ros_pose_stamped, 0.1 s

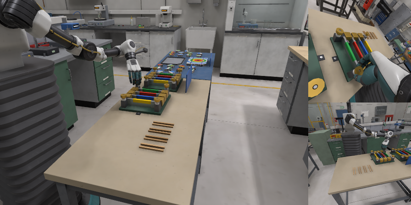R 533 -310 933, 0 -1 -100, -63 -78 1, 24, tips 15 28 124, 21 67 125, 4 67 125, -12 62 122, -27 63 110. Base. Camera -470 -1043 1381, 77 47 -43, 52 -86 -1
pose: {position: {x: 0.5328, y: -0.3101, z: 0.9328}, orientation: {x: 0.943, y: -0.333, z: 0.001, w: 0.005}}
gripper: {position: 0.0239}
thumb: {thumb_x: 0.0149, thumb_y: 0.0279, thumb_z: 0.1244}
index: {index_x: 0.0210, index_y: 0.0665, index_z: 0.1252}
middle: {middle_x: 0.0040, middle_y: 0.0670, middle_z: 0.1255}
ring: {ring_x: -0.0124, ring_y: 0.0620, ring_z: 0.1219}
little: {little_x: -0.0272, little_y: 0.0634, little_z: 0.1096}
base: {forward: 0.0000, left: 0.0000, turn_left: 0.000}

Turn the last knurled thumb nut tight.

pose: {position: {x: 0.5306, y: -0.3100, z: 0.9324}, orientation: {x: 0.942, y: -0.336, z: 0.001, w: 0.000}}
gripper: {position: 0.0092}
thumb: {thumb_x: 0.0150, thumb_y: 0.0406, thumb_z: 0.1212}
index: {index_x: 0.0201, index_y: 0.0607, index_z: 0.1233}
middle: {middle_x: 0.0048, middle_y: 0.0630, middle_z: 0.1245}
ring: {ring_x: -0.0124, ring_y: 0.0619, ring_z: 0.1220}
base: {forward: -0.0001, left: 0.0000, turn_left: 0.000}
